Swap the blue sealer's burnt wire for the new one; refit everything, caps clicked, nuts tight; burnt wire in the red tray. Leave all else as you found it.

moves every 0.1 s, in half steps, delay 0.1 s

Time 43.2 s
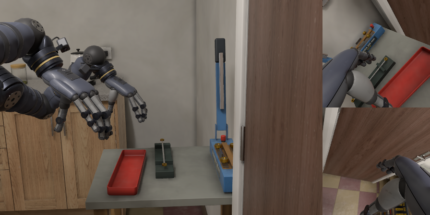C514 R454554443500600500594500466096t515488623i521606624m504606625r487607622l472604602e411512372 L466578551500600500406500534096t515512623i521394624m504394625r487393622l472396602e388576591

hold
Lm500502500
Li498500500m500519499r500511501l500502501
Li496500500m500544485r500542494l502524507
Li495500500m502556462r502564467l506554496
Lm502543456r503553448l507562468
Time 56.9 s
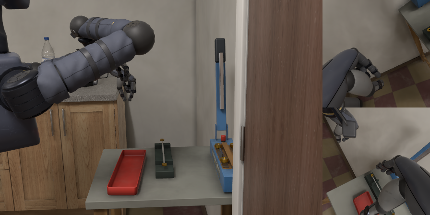C514 R453554593500600500584500554096t515490623i521603625m504604625r488605622l472603603e482512520 L465583645500600500401500489000t515463624i516443626m506456574r490460566l478461560e362556662

B501501425
L500500500 B500501427
B500501431
B501501438
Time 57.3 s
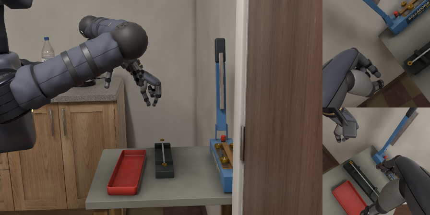C514 R465554574500600500594500535096t515490623i521603625m504604625r488605622l472603603e477512493 L487583622500600500400500509000t515463624i516443626m506456574r490460566l478461560e394556659

B501501445
R499500502 L499500502 B501501452
L498500504 B501501461
B500501472
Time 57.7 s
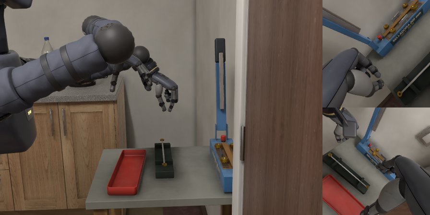C514 R472554555500600500599500517096t515490623i521603625m504604625r488605622l472603603e470512474 L504583597500600500404500528000t515463624i516443626m506456574r490460566l478461560e417556652

B500501482
R497498503 L497500503
hold
R500500504
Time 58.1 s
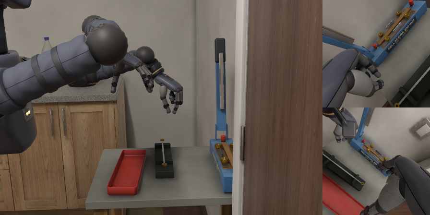C514 R473554550500600500599500513096t515490623i521603625m504604625r488605622l472603603e467512468 L506583591500600500405500532000t515463624i516443626m506456574r490460566l478461560e424556649

hold
hold
hold
R521508498 B500500500
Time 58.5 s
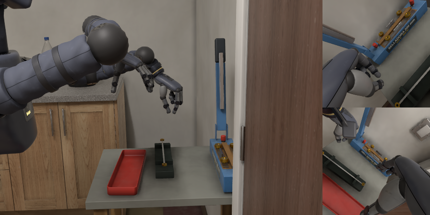C514 R473554551500600500599500513096t515490623i521603625m504604625r488605622l472603603e467512469 L506583592500600500405500532000t515463624i516443626m506456574r490460566l478461560e424556649

R543518498500502500500
R567528494500504500500
R585534493501504498500
R594538493502506496500
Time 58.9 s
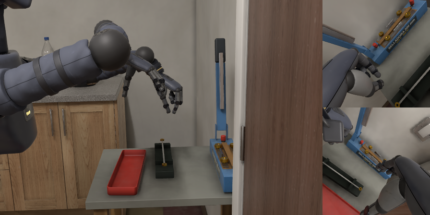C514 R485558550500600500599500511096t515490623i521603625m504604625r488605622l472603603e468515467 L506583592500600500405500532000t515463624i516443626m506456574r490460566l478461560e424556649

R596538492500506496500
R598540493499504497500
R598544493501504498500
R594552493502506496500
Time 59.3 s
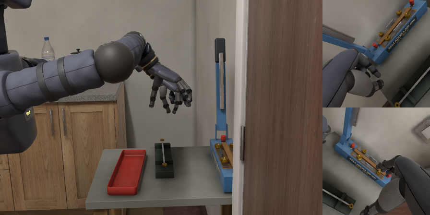C514 R504566548501600499600499508096t515490623i521603625m504604625r488605622l472603603e470522466 L506583592500600500405500532000t515463624i516443626m506456574r490460566l478461560e424556649

R589558493
R587562494502504496500
R584564495502506496500
R581566496
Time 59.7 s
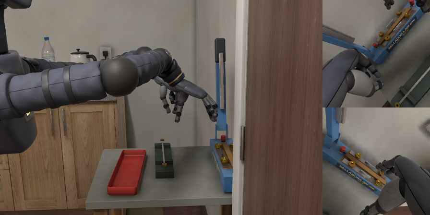C514 R526580546503600500600497503096t515490623i521603625m504604625r488605622l472603603e472530468 L506583592500600500405500532000t515463624i516443626m506456574r490460566l478461560e424556649

R581566496499504497500
R579564495500504496500
R572558496502504496500
R554548497
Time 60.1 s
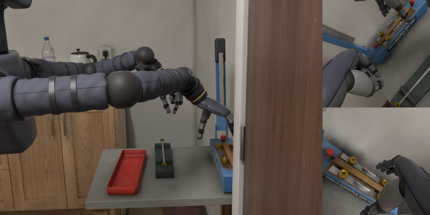C514 R542593545504600499600496501096t515490623i521603625m504604625r488605622l472603603e473540476 L506583592500600500405500532000t515463624i516443626m506456574r490460566l478461560e424556649

R536536499501502498500
R517518501
R504506502
hold
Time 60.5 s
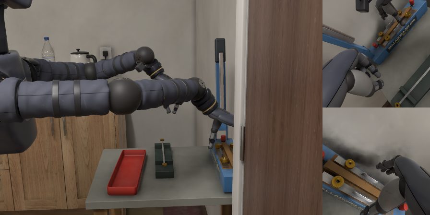C514 R551601545505600500600495499096t515490623i521603625m504604625r487605622l472603603e472545482 L506583592500600500405500532000t515463624i516443626m506456574r490460566l478461560e424556649

hold
R501520503
R501542503500502500500
R501554503
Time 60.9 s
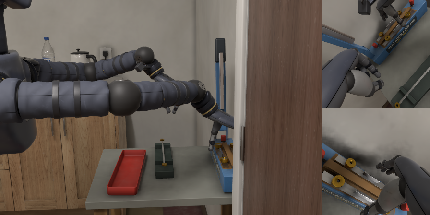C514 R551604545505600500600495499096t515490623i521603625m504604625r487605622l472603603e472546483 L506583591500600500405500532000t515463624i516443626m506456574r490460566l478461560e424556649

R501554503
R499544502
R499530497
R498516499
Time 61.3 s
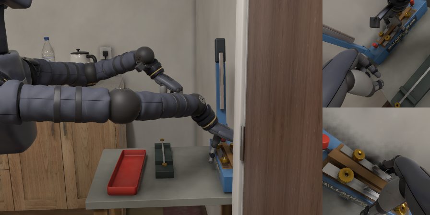C514 R551615545505600500600495498096t515490623i521604625m504604625r487605622l472603603e472552485 L506583592500600500405500532000t515463624i516443626m506456574r490460566l478461560e424556649

hold
R497504501500500500500
hold
Rt500508501i500499500m500496500r500496500l500499501
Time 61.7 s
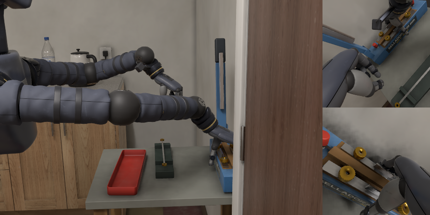C514 R551616545505600500600495498096t515490623i521606624m504604625r487605622l472603603e471553486 L506583592500600500405500532000t515463624i516443626m506456574r490460566l478461560e424556649

Rt500509501m500488500r500488500l500493504
Rm500488500r500488500l501492504
Rt500506500m500495500r500495500l500495503
Rt500503500i500499501m500500499l500499500
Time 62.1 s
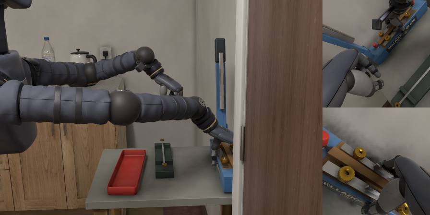C514 R552616545506600500600494498087t515498624i521605624m504595625r488595622l472597606e471553486 L506583592500600500405500532000t515463624i516443626m506456574r490460566l478461560e424556649

Rt500512501i500494502m500498500r500499500
Rt501522501i500488503m500493500r500497500l500501499
R497500501t501530499i499483504m500489500r500495501l500498501
Rr500494501l500497502
Rt501530498i499484503m500488500l500495502
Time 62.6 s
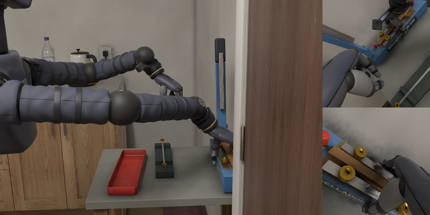C514 R551616545505600500600495498083t515501625i521602625m504596625r487596621l472598605e471553486 L506583592500600500405500532000t515463624i516443626m506456574r490460566l478461560e424556649

Rr500495500
Rl501500500
R494500499i500487502l501497501
R485500500
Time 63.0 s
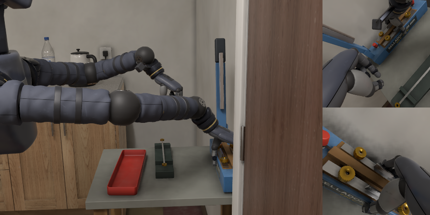C514 R552616545505600500600495499081t515501625i520600626m504595625r487595622l472596606e471553486 L506583592500600500405500532000t515463624i516443626m506456574r490460566l478461560e424556649

R473500501r501494501l500499500
R462500500i500487503m500487499l500495502
R453500501t501528498i499484504m500488500r500495501l500496502
R448500502m500486500r500495501l500499501
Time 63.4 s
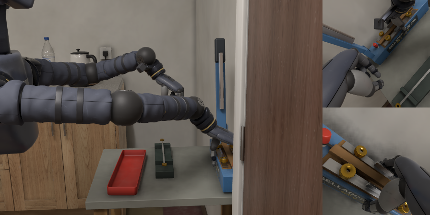C514 R550616545505600500600495499081t516506625i521604624m504599625r488599621l472600605e472552482 L507584592499600500405499532000t515463624i516443626m506456574r490460566l478461560e424556649

R446502503r500495501l500501499
R454502505l500499500
Rl500498501
R474502508t497520498i500478506m500486500r500496501l500497502
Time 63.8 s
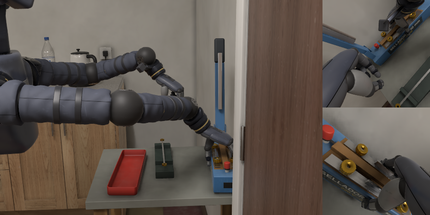C514 R545616544505600500600495498083t520508625i521611622m504601625r487600621l473600604e473551478 L507583591500600500405500532000t515463624i516443626m506456574r490460566l478461560e424556649

Rt496512499i500482505m500488500r500497501
Rt496505500i500486505m500490500r500498500l500499501
R479500508t496503500i500487504m501492500r500499500l500501500
R481496507t496502500i501489504
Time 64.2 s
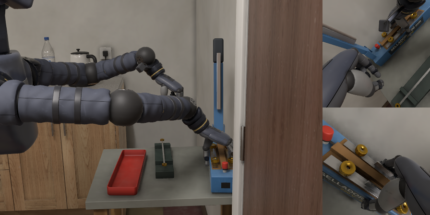C514 R544616544505600500600495497084t519505625i520610622m503599625r487599622l472599605e473551478 L507583591500600500405500532000t515463624i516443626m506456574r490460566l478461560e424556649

R481496507500494500500t497504500i501488504r500499500l500499500
R481494509501492498500t498515500i500484505m500490500r500498500l500501500
R479494508501490498500t500526498i500479505m500487500r501496501l500502499
R479494508500490500500t500528498i500478506r501496501l500495502
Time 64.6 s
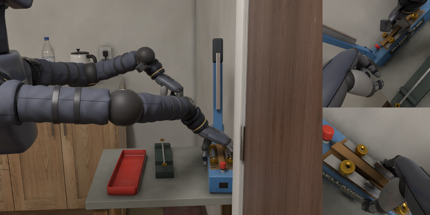C514 R543616544505600500600495499084t517504625i520609623m504598625r487599622l472599605e473551477 L507583591500600500405500532000t515463624i516443626m506456574r490460566l478461560e424556649

R479496508500490500500m501487500l500502499
R478496510501490498500r500498500
Rt497527497i502479505l500497502
Rt496527497l500501500
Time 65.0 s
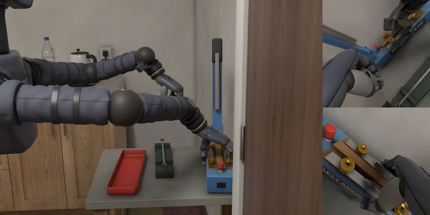C514 R542616544504600501600496503082t520505625i519608623m503598625r488597622l472600604e473551475 L507583591500600500405500532000t515463624i516443626m506456574r490460566l478461560e424556649

R484496510499494497500
Rt495528497r500498500l500501500
Rt496521499i502484505m501492500r500499500l500499500
R490496507500496500500t498508500i501495502m500498500
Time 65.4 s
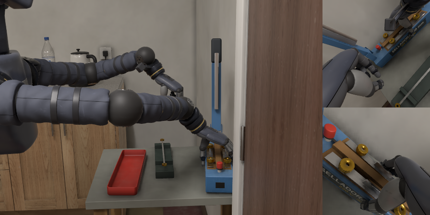C514 R541616544505600501600495503083t521504625i519608623m503596626r487596622l472601604e473551475 L507583591500600500405500532000t515463624i516443626m506456574r490460566l478461560e424556649

R498498504t500499500i500501500m500501500r500501500l500501500
R504498500501498498500t500498500m500502500r500503500l499504498
R508498497501500498500t500497500m500504500r500505500l499505497
R508500497t500497500m500505500r500505500l500504498
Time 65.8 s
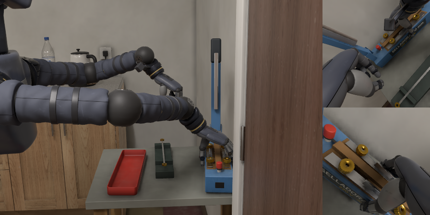C514 R541616544505600501600495503086t521501625i518608623m502598626r487597622l473599605e473551475 L506583592500600500405500532000t515463624i516443626m506456574r490460566l478461560e424556649

R505496498500500500500t497486498i501500500m501508500r500508500l500504498
R501478498t495486497i502499501
R501458498t494487496
R498446495500504500500t497497499
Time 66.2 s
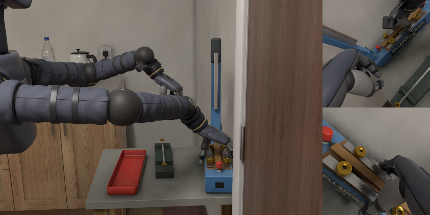C514 R542614544505600501600495503096t518489623i519606624m503605626r487605622l472604603e473550475 L506583592500600500405500532000t515463624i516443626m506456574r490460566l478461560e424556649

R498444490499510502500t499502501m501500500l500501500
R498452479499518502500t500504502
R497466474499522502500
R498482481499516502500
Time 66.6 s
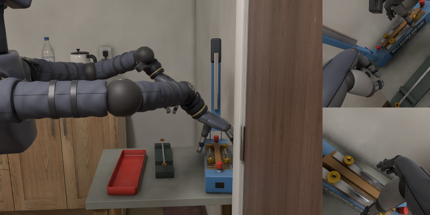C514 R542602541504600501600496495096t515487623i521606624m504606626r487606622l473603603e473544473 L506583592500600500405500532000t515463624i516443626m506456574r490460566l478461560e424556649

R499494493
hold
hold
hold
Rm500493500r500499500
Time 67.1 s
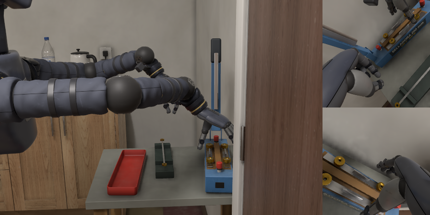C514 R542600539503600500599497488096t515488623i521606624m504606626r487606622l473603603e473542472 L506583592500600500405500532000t515463624i516443626m506456574r490460566l478461560e424556649

Ri498500500m500470495r500479500l500494503
Ri496500500m501446475r501446484l502466505
Ri495499500m502447458r502438458l506440485
Rm501468456r502458449l506444457
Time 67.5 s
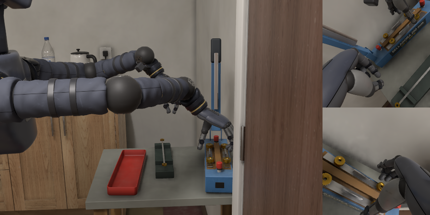C514 R542600539503600500599497488082t515488623i518606624m505564612r488568616l474582610e473542473 L506583592500600500405500532000t515463624i516443626m506456574r490460566l478461560e424556649

Ri498500500m500489472r501485463l504470455
Rm501498489l501495473
Rm500500496r501500497l501501492
Rt500509501i500496501r501500495l500501495 Lt500497500i501505500
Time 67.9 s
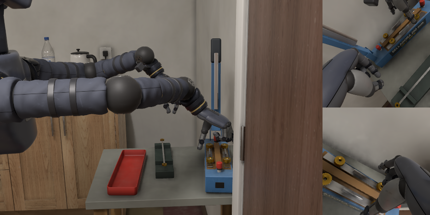C514 R542600539503600500599497488072t515488623i515605624m506544576r489540571l479538564e473542473 L506583592500600500405500532000t515463624i516443626m506456574r490460566l478461560e424556649

R499496493500496500500t500516501i500489501 Lt500496500i501506500
R497494488500494500500t500515501i500489501 Lt500496500i501507499
R497492483500492500500t500513500i500486500 Lt500496500i500504499
R497494483500490500500t500513500i500487500 L502500496t500498499i501505498
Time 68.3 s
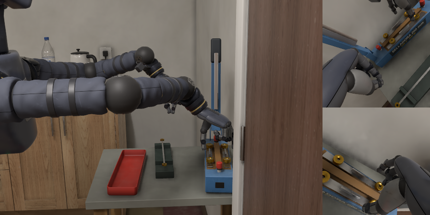C514 R542600537504600500599496490053t515502624i515595625m506544575r490540566l479539560e473542470 L506583592500600500405500532000t515460624i517447626m506456574r490460566l478461560e424556649

R498494477500488500500t500514500i500487500 L510506483496502500500t500495498i501506498m500500498r500500498l501500498
R497494472500486500500t500514500i500487500 L524512463492502503500t500495498m500500497r500500497l501500497
R497496468500484500500t500511500i500488500 L538516441487504505500t500495499i500501500
R496496465500482500500t500509500i500488500 L548522425482506505500i500501500l500500499
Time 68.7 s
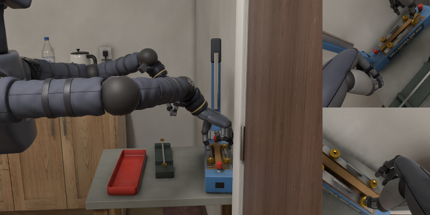C514 R541598532504600500600496501027t515519624i515578625m506544574r490540566l479539560e473541463 L510585586498600495406500533000t515462625i517451625m506456572r490460564l479461557e427557647

R495496463500482500500t500499500i500498500 L552526416482506505500
R494496464500482500500t500506499i500492499m500500498r500501498l500500498 L553526414480506504500t500494498i500504498r500499500
R495496467500482500500t500499500i499499500m501500500r499500500l501500500 L553526414480506504500m500500499r500499499l500499499
R495496467500482500500t500506499i500494499m500500499r500500499l500500499 L555526415480506504500i501505498m500500498r500499498
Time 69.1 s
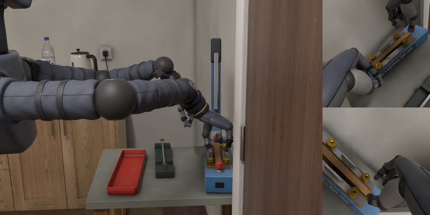C514 R540597524504600500599496515017t515524624i516569625m506544573r490540565l478539559e471540452 L521590567493598481407501538000t515460624i517449625m506456571r490460563l479461557e439562634

R495498467500484500500t500501500i500499500m500500501r500500501l500500501 L556526413480506504500i501504499m500500498l500499498e544512423
R496500471500484500500t500504499i500496499 L556526413480504504500m500500498
R497504479499488502500t500499501i500501501 L552526416480504504500r500500499
R498506486499494502500t500504499i500497499l501500499 L549526423481504502500
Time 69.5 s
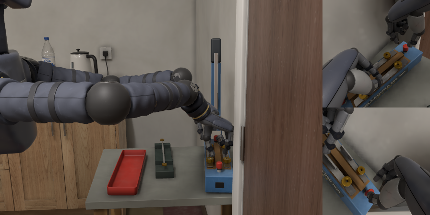C514 R539597517504600501596496527013t515527624i515566624m506544574r490540566l478539560e469540444 L533596547488594467409503542000t515459624i517448626m506456569r490459561l478460555e449565616

R500508491502494501500t500498501i500501501l501500500 L538520441486504502500
R499508493500494500500t500499500 L527512460490502502500
R498504495 L515504478
L504500495498500499500
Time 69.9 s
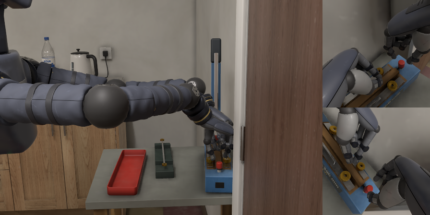C514 R539599515503600501595496531014t515526624i516568626m506544574r490540566l479539559e468541441 L541600535484590459410504544000t515459624i517448626m506456568r490459561l478460555e454566599

hold
L499500502t501496499
R500502500 L500504500
R501516498 L500516500
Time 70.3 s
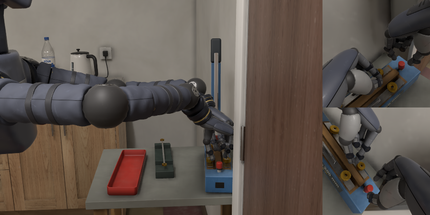C514 R539599515503600501595496531015t515526624i516568626m506544574r490540566l479539560e468541441 L541600535485590458410505544000t515459624i517448626m506456568r490459561l478460555e455566598

R501530498 L498530499t500496498
R500532500 L500532500
R500524500 L502524501t500497498i500504498
R500512500 Li501503499
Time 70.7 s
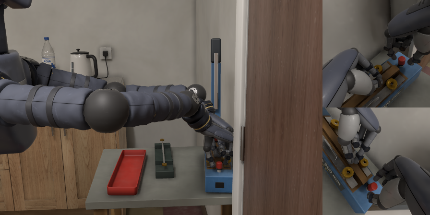C514 R539605515503600501595497531015t515526624i516568626m506544574r490540566l479539560e468544441 L541606535485590458410505544000t515459624i517448626m506456568r490459561l478460555e454568597

L497506501t500494498i501506498
Lm500500498r500499498l500500498
Lt501490497i502511496
Rt500504500i500495500 Lt501484493i503517492m500500497r500499498l500499498
R500502500 Lt503477489i505524487r500499498
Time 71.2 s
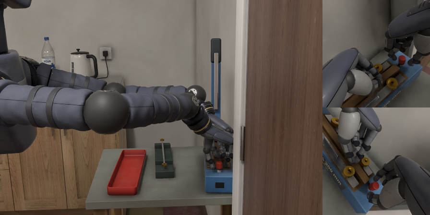C514 R539605515504600501595496531015t515526624i516568626m506544574r490540566l479539560e468545441 L541606535485590458410505544000t515459623i517448626m506456567r490458559l478460554e454569597

Rt500504500i500494500 L500508500t501485493i503516492m500500497r500499497l501499498
Rt500504500i500494500 L499510502t500494497i502506497m500500497l500499498
Ri500494500 L499512502t500501499i501500500r499499498l500499498
Rt500503500i500499499 L498516504m500499500r499500500l500500501
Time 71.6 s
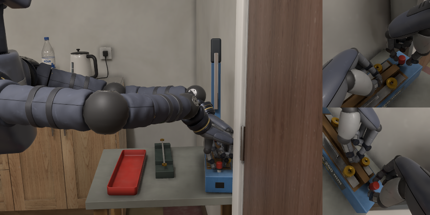C514 R538606515504600501595496531008t515530624i516563626m506544574r490540566l479539560e468545441 L541606535485590458410505544000t515458622i517449625m506456564r490457557l478458551e454569597

Rt500503500 L498518504t500496499i502506498m500500503r500501502l501501502
Rt500504500 L498520504t501486495i503517493r500501503l501501503
Rt500503499i501494498 L497524505502500501500t502476490i505526487m500500501r500500501l501501501
Rt501511496i503483495m500500498r500500498l500500498 Lm500500499r500499499l500500499
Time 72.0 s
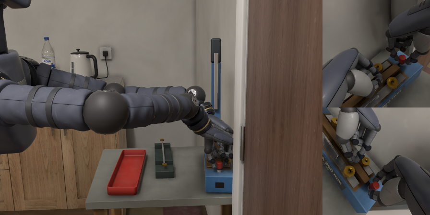C514 R538606515504600501595496531005t515533624i515563626m506544574r490540566l479539560e468545442 L541606535486589458410506544000t516458622i517448625m506456565r490458558l478459553e454569597

Rt502520492i504473490m500500497r500500497l500500497 Li506526487m500499498r500499498
Rt502523491i505471488 Lt503477490
Rt502523491m500500497r500500497l501500497 Lr500500498l500499499
Rm500500497r500500497 Lm500500499
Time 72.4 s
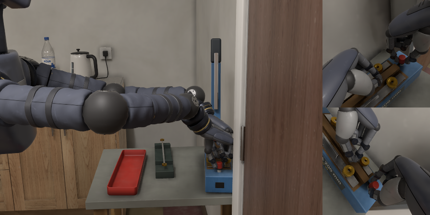C514 R538606515504600501595496531002t516535624i521560626m506544572r490540563l479539557e468545442 L541606535486589457410507544000t516457622i517449625m506455564r490457557l478459552e454570598

R502498501t504523490m500500497l501501498 Lt503477489i506527486
Rm500500497r500500497l500500498
R503496499 Lt503476490i506528486
R503494499i505473488m500500497r500501497l500500498
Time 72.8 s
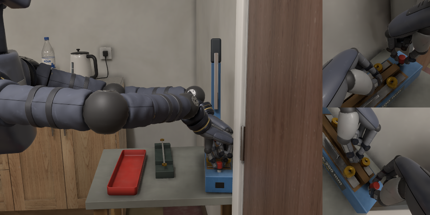C514 R538606515504600501595496531002t515535624i515560626m506544568r490540560l479539554e468545442 L541606535486589457410507544000t516456622i517448626m506455563r490457556l478458551e453570598

R503492499
R503490499m500500497l500501498
Rm500500497r499501498 Lt502477489
R502488501
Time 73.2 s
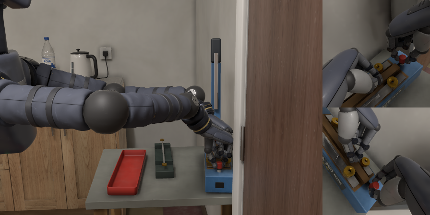C514 R538605515503600501595497531002t515535624i516561626m506544565r490541558l479540552e468545442 L541606535486589457410507544000t517455623i516447626m506455563r490457556l478458551e453570598

hold
R502486501m500501499r500502499l500501499
hold
R502484501
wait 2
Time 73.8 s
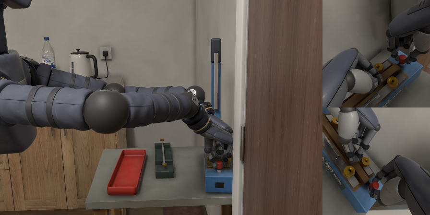C514 R538605515503600501595497531002t515535623i516561626m506545562r490543556l478541551e468544442 L541606535486589458410507544000t517455623i516447626m506455563r490457556l478458551e454570598

hold
hold
hold
hold
